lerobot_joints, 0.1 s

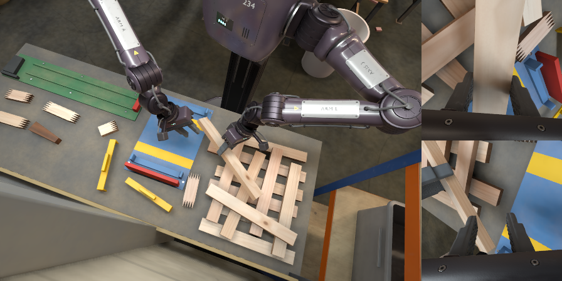R joints 104 22 -120 99 -37 28 -43, 427 46 166, -23 47 -85, 54 -67 -52, 37. L joints 97 67 -124 136 -44 -35 32, 396 179 126, 44 -17 -88, 82 -32 47, 44. Torso joints 795. Base. Camera 699 261 933, -35 -17 -92, -57 82 6
{"right_j1.pos": 103.7, "right_j2.pos": 22.0, "right_j3.pos": -120.1, "right_j4.pos": 98.6, "right_j5.pos": -36.6, "right_j6.pos": 27.9, "right_j7.pos": -43.0, "right_grip.pos": 34, "left_j1.pos": 97.5, "left_j2.pos": 67.3, "left_j3.pos": -123.7, "left_j4.pos": 136.2, "left_j5.pos": -44.0, "left_j6.pos": -34.8, "left_j7.pos": 32.3, "left_grip.pos": 40, "t1.pos": 795.2, "forward.pos": 0.0, "left.pos": 0.0, "turn_left.pos": 0.0}

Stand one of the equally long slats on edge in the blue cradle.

{"right_j1.pos": 100.2, "right_j2.pos": 17.2, "right_j3.pos": -119.9, "right_j4.pos": 87.9, "right_j5.pos": -35.7, "right_j6.pos": 38.6, "right_j7.pos": -46.3, "right_grip.pos": 34, "left_j1.pos": 90.6, "left_j2.pos": 69.7, "left_j3.pos": -122.8, "left_j4.pos": 136.1, "left_j5.pos": -27.3, "left_j6.pos": -34.4, "left_j7.pos": 9.1, "left_grip.pos": 32, "t1.pos": 795.5, "forward.pos": -0.1, "left.pos": 0.0, "turn_left.pos": 0.0}
